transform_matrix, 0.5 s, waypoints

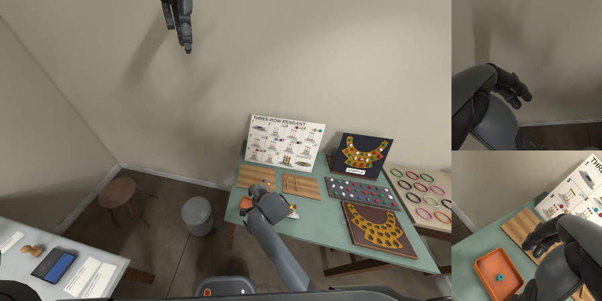R 413 -135 1008, 0 0 -100, 100 -2 0, 68, tips 17 5 124, 27 88 125, 6 89 124, -13 40 67. L 601 80 1542, 1 0 -100, -98 -21 -1, 63, tips 16 -7 123, 27 -86 125, 6 -86 124, -13 -40 66. Base. Head -2 46. Camera 131 -3 1627, 69 -3 -72, -4 -100 0
right matrix: 0.015 1.000 -0.004 0.413 1.000 -0.015 -0.001 -0.135 -0.001 -0.004 -1.000 1.008; gripper: 0.068; thumb: 0.017 0.005 0.124; index: 0.027 0.088 0.125; middle: 0.006 0.089 0.124; ring: -0.013 0.040 0.067
left matrix: 0.212 -0.977 0.005 0.601 -0.977 -0.212 0.002 0.080 0.000 -0.005 -1.000 1.542; gripper: 0.063; thumb: 0.016 -0.007 0.123; index: 0.027 -0.086 0.125; middle: 0.006 -0.086 0.124; ring: -0.013 -0.040 0.066
base: 0.000 0.000 0.000
head: -0.036 0.804

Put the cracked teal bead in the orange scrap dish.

done
